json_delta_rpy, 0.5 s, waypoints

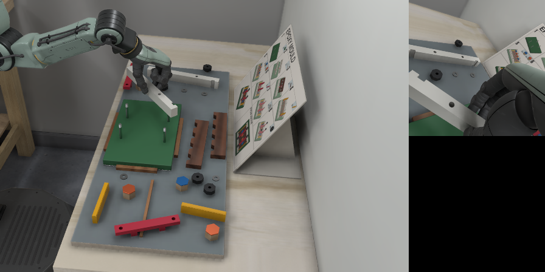R 569 -7 131, 0 1 -100, 81 58 1, 18, tips 20 38 149, 31 74 150, 8 75 150, -14 51 68. Base. Camera 681 -1146 892, 4 77 -64, 100 0 7

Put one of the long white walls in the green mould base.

{"arm": {"position": {"x": -58.4, "y": -69.2, "z": 0.0}, "rotation": {"roll": -0.6, "pitch": 0.3, "yaw": -32.2}, "grip": 0.03, "thumb": {"thumb_x": 1.0, "thumb_y": 11.6, "thumb_z": -3.4}, "index": {"index_x": -1.0, "index_y": -6.6, "index_z": -1.9}, "middle": {"middle_x": -0.3, "middle_y": -5.6, "middle_z": -2.1}, "ring": {"ring_x": 0.0, "ring_y": -0.4, "ring_z": 0.2}}, "base": {"forward": 0.1, "left": 0.0, "turn_left": 0.0}}
